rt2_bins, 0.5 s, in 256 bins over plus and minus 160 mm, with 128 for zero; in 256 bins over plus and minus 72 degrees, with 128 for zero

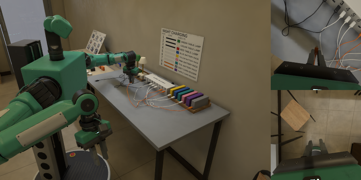R 427 -485 217, 21 -14 -97, -57 -82 0, 25. L 398 392 111, 4 17 -99, 94 -35 -2, 12. Base. Camera 604 -952 723, -12 88 -45, 99 13 1

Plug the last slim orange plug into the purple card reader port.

0 128 128 128 128 128 128 197 136 130 138 128 128 124 255 128 128 128
